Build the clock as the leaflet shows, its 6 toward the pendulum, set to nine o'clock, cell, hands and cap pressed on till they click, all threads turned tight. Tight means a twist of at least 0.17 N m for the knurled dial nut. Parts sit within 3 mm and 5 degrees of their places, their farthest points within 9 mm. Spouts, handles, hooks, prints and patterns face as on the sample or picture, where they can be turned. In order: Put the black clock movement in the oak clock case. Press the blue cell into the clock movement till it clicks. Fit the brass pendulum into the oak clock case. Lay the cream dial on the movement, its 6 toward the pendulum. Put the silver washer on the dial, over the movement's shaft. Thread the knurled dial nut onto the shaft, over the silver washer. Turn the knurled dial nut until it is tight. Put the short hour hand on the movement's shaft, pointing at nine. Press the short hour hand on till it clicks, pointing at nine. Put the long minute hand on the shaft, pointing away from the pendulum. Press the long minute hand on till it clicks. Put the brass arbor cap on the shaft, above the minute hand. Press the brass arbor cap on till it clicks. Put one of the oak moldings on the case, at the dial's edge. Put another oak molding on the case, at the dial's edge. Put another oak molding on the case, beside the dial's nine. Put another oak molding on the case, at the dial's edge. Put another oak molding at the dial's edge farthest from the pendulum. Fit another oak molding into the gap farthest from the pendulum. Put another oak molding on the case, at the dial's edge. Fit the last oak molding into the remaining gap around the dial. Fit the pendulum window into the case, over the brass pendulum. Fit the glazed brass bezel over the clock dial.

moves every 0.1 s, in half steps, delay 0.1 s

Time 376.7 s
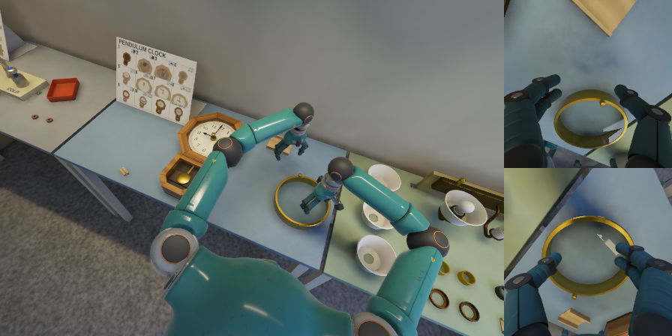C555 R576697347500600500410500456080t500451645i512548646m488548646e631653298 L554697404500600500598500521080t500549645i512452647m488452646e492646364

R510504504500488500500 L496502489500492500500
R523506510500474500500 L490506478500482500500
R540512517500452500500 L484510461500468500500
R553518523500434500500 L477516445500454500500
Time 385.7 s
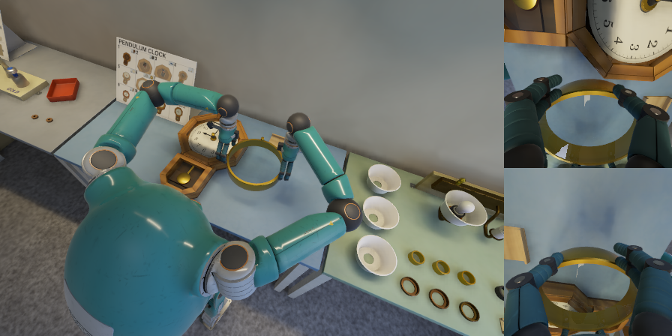C555 R545688382500600499480499402076t500454645i512545646m488549646e573647316 L488689400499600500543500590076t500546646i512454647m488452646e421644427

R494496501502500500500 B505540485
B505539486
B505539486
B505539486
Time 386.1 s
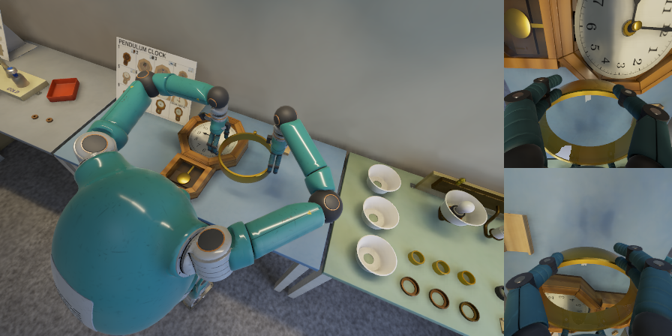C555 R535688390501600500475500403076t500454645i512545646m488549646e558647323 L479689411499600500547500588076t500546646i512454647m488452646e412644443

B505538487
B505537487
B505536487
B505535487
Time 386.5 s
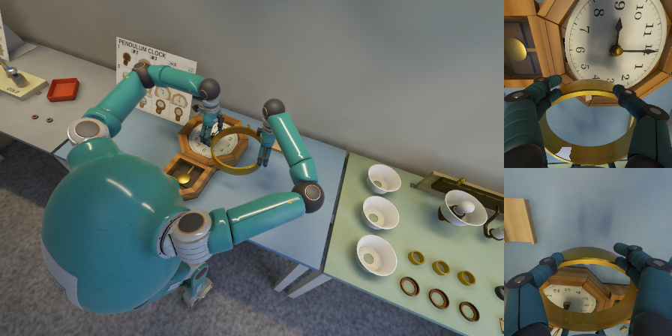C555 R527688397501600500472500404076t500454645i512545646m488549646e549647328 L472689420499600500550500586076t500546646i512454647m488452646e407644452

B505534488
B504532489
B504531489
B504530489
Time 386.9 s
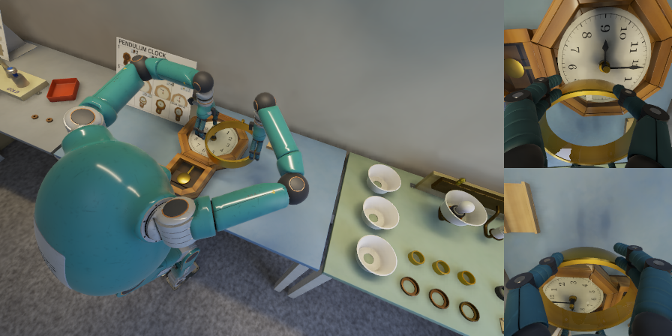C555 R519688405500600500468500405076t500454645i512545646m488549646e537647336 L465689430499600500554500584076t500546646i512454647m488452646e401644466

B504529490
B504528491
B503526491
B503523491
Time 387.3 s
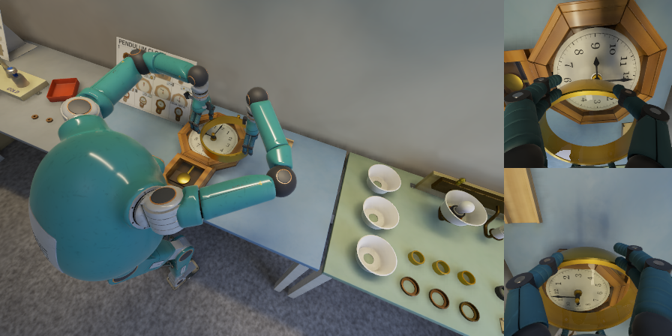C555 R513688411500600500465500406076t500454645i512545646m488549646e529647341 L460689438499600500556500583076t500546646i512454647m488452646e397644476

B503522492
B503520493
B502518494
B502517494
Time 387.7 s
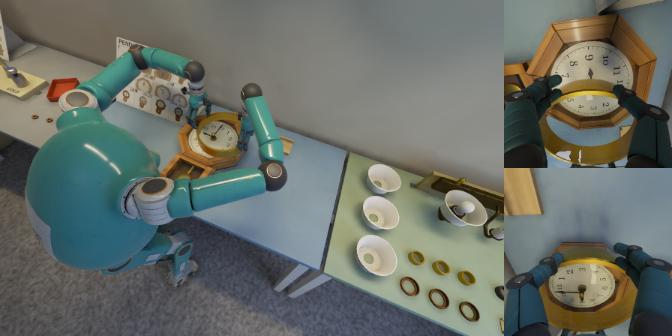C555 R510688415500600500463500407076t500454645i512545646m488549646e525647345 L457689443499600500558500581076t500546646i512454647m488452646e395644481

B502515495
B502512496
B501510496
B501508497
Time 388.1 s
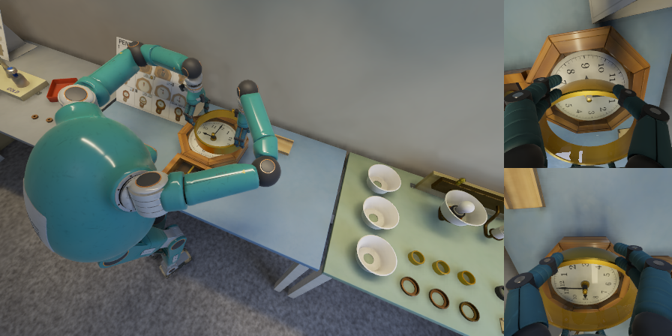C555 R507688419501600499461500408076t500454645i512545646m488549646e521647348 L454689447499600500559500580076t500546646i512454647m488452646e393644486

B501506498
B500504499
hold
hold
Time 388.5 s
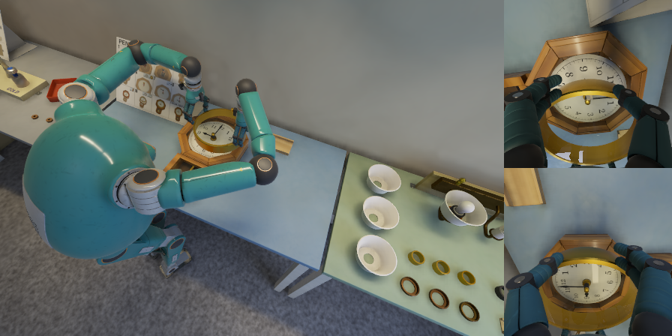C555 R505688420500600499461500408076t500454645i512545646m488549646e519647349 L453689449499600500560500580076t500546646i512454647m488452646e392644489

hold
hold
hold
hold
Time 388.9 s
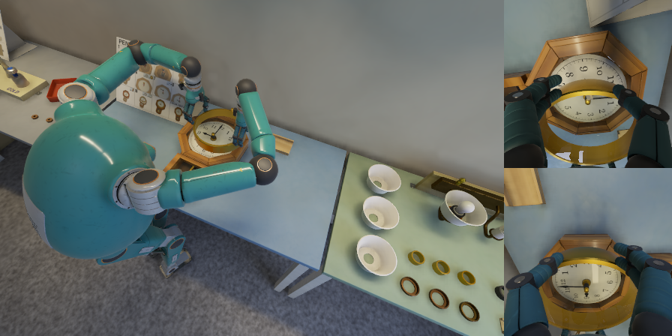C555 R505688420500600499461500408076t500454645i512545646m488549646e519647349 L453689449499600500560500580076t500546646i512454647m488452646e392644489

R495496503
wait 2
R487500496502510500500e501488494 L509500508500512498500
R476502486502524500500e503480484 L513502518500526498500
R469502480502532502500e503484482 L518504525498534500500
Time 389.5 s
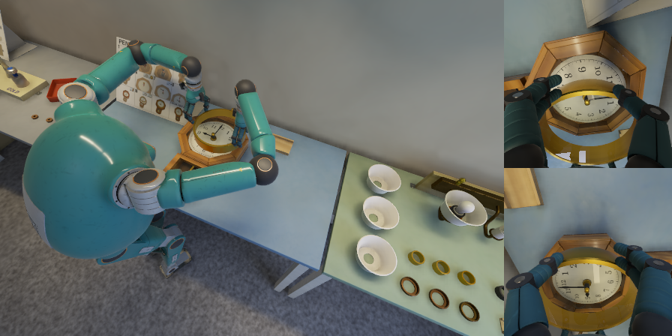C555 R504689418501600500453500412076t500454645i512545646m488549646e519645347 L454690451499600501567500574076t500546646i512454647m488452646e392645489

R463504477500538502500 L522504528498538500500
R459506479500540502500 L524504526500540498500
R457506480502540502500 L526504523500542498500
R456504482502540502500 L529506521500542498500
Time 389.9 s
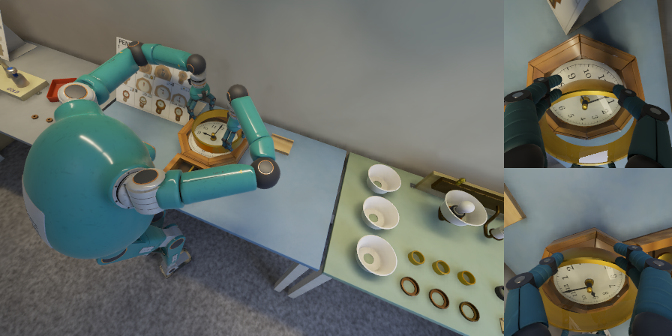C555 R497690413500600499433499426076t500454645i512545646m488549646e520645344 L457691457499600501583500556076t500546646i512454647m488452646e392646489

R456504486502540500500 L529506517500542498500
R453504490502540500500 L530506515500542500500
R455504492502540502500 L531504511498540500500
R458504497502536502500 L529504507498536498500
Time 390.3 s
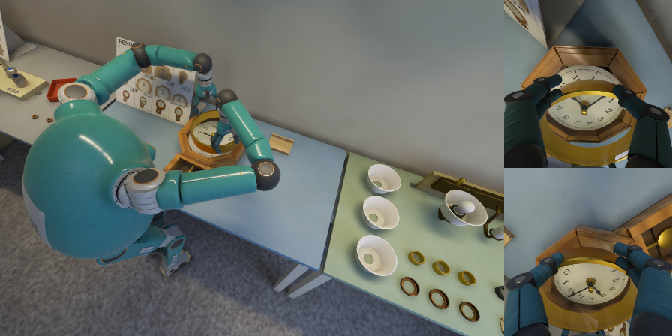C555 R488692409500600499414500449076t500454645i512545646m488550646e520645343 L463693462499600501596500529076t500546646i512454647m488452646e394647488

R464502500502530500500 L526504502500532498500
R477500502502518500500 L517500497500520498500
hold
hold
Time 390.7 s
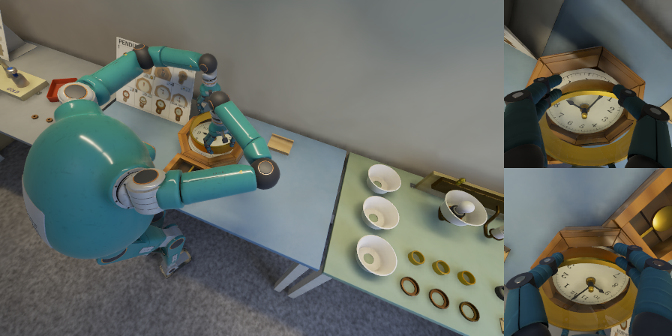C555 R483693408500600499406500465076t500454645i512545646m488550646e520646345 L467694464500600501599500512076t500546646i512454647m488452646e397647486

hold
R485496505502512500500 L511496494498514500500
R471496505502526500500e498492514 L523496498498526500500
R461494505502534500500e494488523 L529498497498536500500
R454494508502538500500 L531498495498540500500
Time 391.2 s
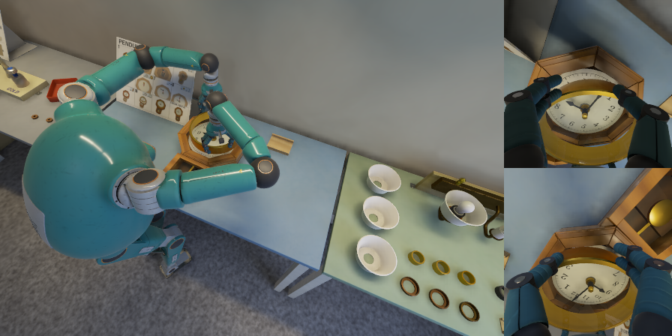C555 R480693407500600499404500473076t500454645i512545646m488550646e519645346 L469694465500600501600500503076t500546646i512454647m488452646e399647485

R454496510502540500500 L534496492500542500500
R455496513502540500500 L532496489500542500500
R455496516502542500500 L533496485498542500500
R454494520502542500500 L531498483498542500500
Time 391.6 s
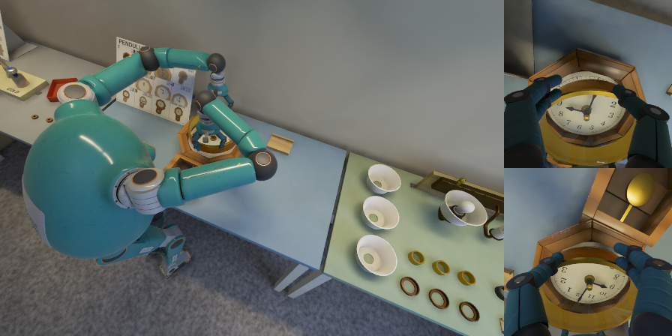C555 R470693408499600499400500501076t500454645i512545646m488550646e518644352 L476694466500600501597500475076t500546646i512454647m488452646e404647482

R457494523502540500500 L530498481498542500500
R459496523502540500500 L528496476500542500500
R465496524502538500500 L524496476500538500500
R472496524502532498500 L518498477498532500500
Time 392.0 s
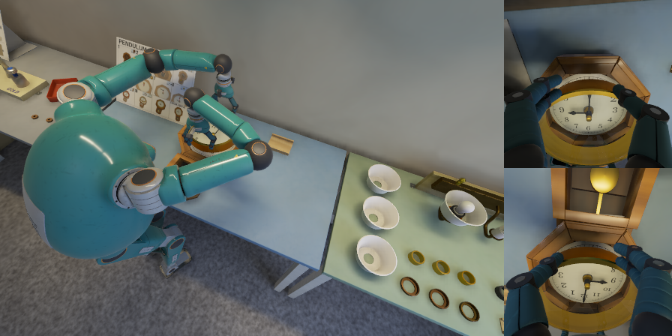C555 R460693411499600499405499530076t500454645i512545646m488550646e515644361 L483694464501600501585500448076t500546646i512454647m488452646e410646478

R487496518502518498500 L509500483498520500500
hold
hold
R505496507
